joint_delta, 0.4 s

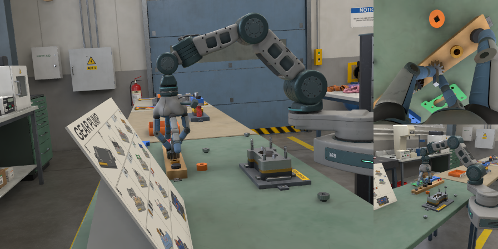R joints 69 -39 35 81 1 64 -5, 514 -380 925, 0 -1 -100, 90 -43 0, 7, tips 0 -13 157, 111 0 148, 0 14 157, -111 0 148. Torso joints 572. Base. Camera 1162 625 1177, -57 -81 -16, -81 58 -6

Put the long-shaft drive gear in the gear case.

R492502461497502542503493t500519489i495500503m500473481r505500503 B500500500
